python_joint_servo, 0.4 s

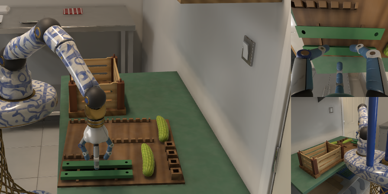R joints 52 51 -4 76 4 54 -25, 386 -457 78, -1 1 -100, 84 -54 -1, 59, tips 0 -38 146, 33 19 146, -32 19 146. Torso joints 572. Base. Camera 345 -1760 956, 15 89 -43, 99 -15 2
arm.servo_j([0.908, 0.890, -0.073, 1.330, 0.074, 0.938, -0.428])
arm.gripper.move(0.059)
arm.move_thumb(0.000, -0.038, 0.146)
arm.move_index(0.033, 0.019, 0.146)
arm.move_middle(-0.032, 0.019, 0.146)
torso.move(0.572)
base.move(0.000, 0.000, 0.000)

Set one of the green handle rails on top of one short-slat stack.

arm.servo_j([0.908, 0.908, -0.083, 1.301, 0.079, 0.944, -0.406])
arm.move_index(0.032, 0.019, 0.146)
